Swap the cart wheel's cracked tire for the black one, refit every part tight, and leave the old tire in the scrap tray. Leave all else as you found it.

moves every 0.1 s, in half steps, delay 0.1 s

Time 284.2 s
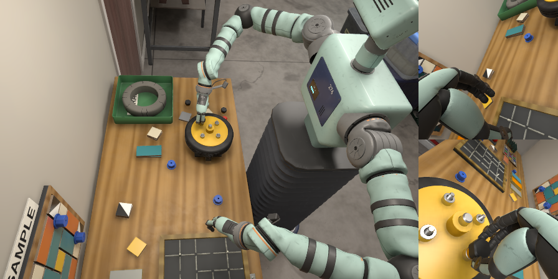C556 R516723426500600502469502405020t512523604i521557606m504555605e555655508 L531698304500600500586499449047t513491605i520431606m506431605e618643268

R506498501498608502500
R504498501500610502500
R504498499500610502500
R504498499500612502500
R502498498500610502500t506520494i497486496
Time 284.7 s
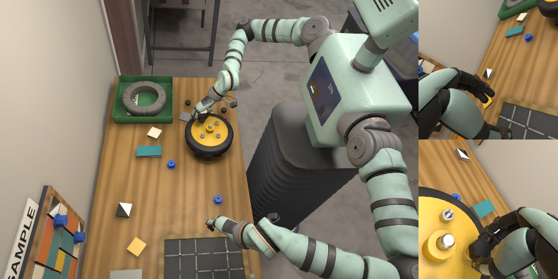C556 R516723426501600500403501475020t511523604i521556605m504554605e559671504 L531698304500600500586499449047t513491605i520431606m506431605e618643268

R502498498502604502500e488558412
R502498500502588502500
R502496500502550502500t510520493
Rt508514497i498492498m500494498
Rt503503500i500498500m500499500
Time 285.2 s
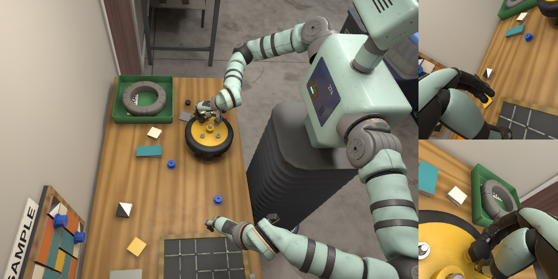C556 R516723426500600500416500554018t507523604i521555605m504554604e557685485 L531699304501600500586499449047t513491605i520431606m506431605e618643268

R502498500500500500500t501499500i500501500m500501500
R502498498t501498500i500501500m500502500
Rt501498500i500502500m500503500
Rt501498500i500502500m500503500
Rt502494500i500506499m500506500
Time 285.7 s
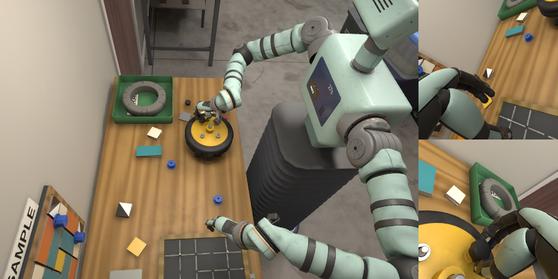C556 R517723425500600501416500554024t507521604i521558606m504557605e557685484 L531699304501600500586499449047t513491605i520431606m506431605e618643268

Rt504495500i499505499m501507500
Ri499503500m501504501
R502492502t503499500m501501500
R502480502m500499500
R503470505t502499501i500501500m500501500
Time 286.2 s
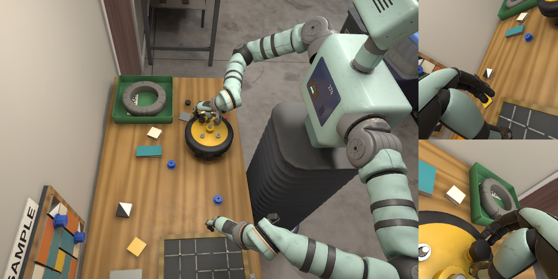C556 R517722425500600500416500554035t511516604i520563605m505563605e557685484 L531698304501600500586499449047t513491605i520431606m506431605e618643268

R508466512m500501500
R519472527500502500500e490468528
R534490550e504468556
R548510574e531488574
R556526584e554508581
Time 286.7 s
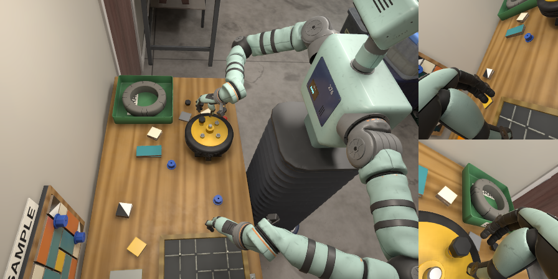C556 R520716431500600500416500555036t513515605i520564606m505564605e556679491 L531699303501600500586499449047t513491605i520431606m506431605e618643268

R559538586e573520579
R557546586e580514576
R554552583e574496573
R551558576e568484566
R546564569e560482554
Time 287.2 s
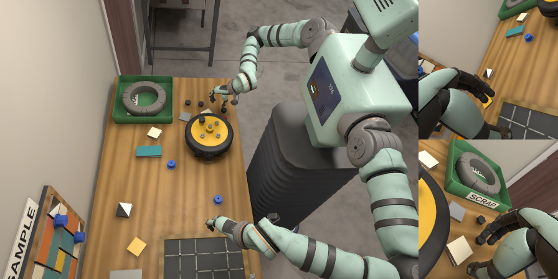C556 R535727454500600500416500555036t513515605i520564606m505564605e575681513 L531698304500600500586499449047t513491605i520431606m506431605e618643268

R538568559e549486539
R530566543e534496522
R517550524
R508530510
R503512503
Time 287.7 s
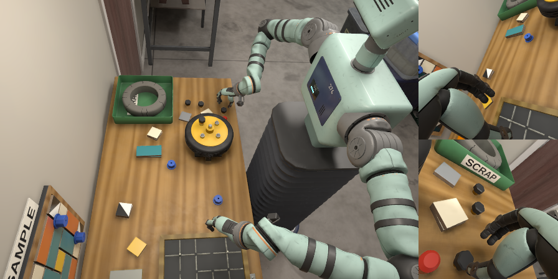C556 R544745468500600500417500555036t513515605i520564606m505564605e587679522 L531698304500600500586499449047t513491605i520431606m506431605e618643268

hold
hold
hold
hold
R502506500
R502516500
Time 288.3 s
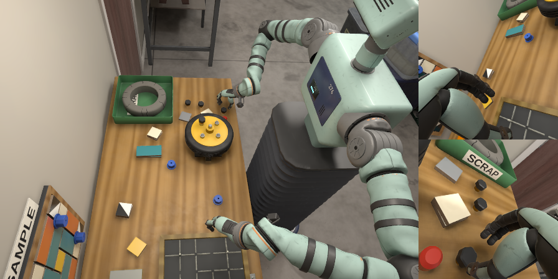C556 R545747468500600500417500555036t513515605i520564606m505564605e587679522 L531698304500600500586499449047t513491605i520431606m506431605e618643268

R504522501
R504526501
R502524500
R502518502t500504500i500497500m500497500
R502508502t500506500i500494500m500495500
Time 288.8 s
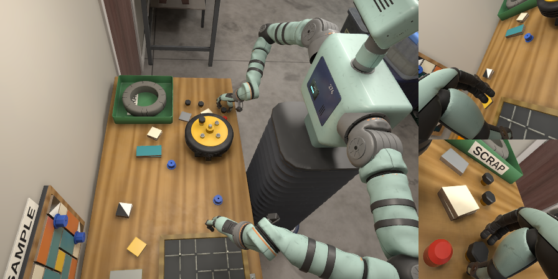C556 R545754468500600501417500555036t513515605i520564606m505564605e588682520 L531698304500600500586499449047t513491605i520431606m506431605e618643268

R502500500498498500500t500506500m500495500
Rt500505500i500494500m500495500
Rt500505500i500495500m500495500
Rt500502500i500498500m500499500
Rt500508498i499497499m500498499
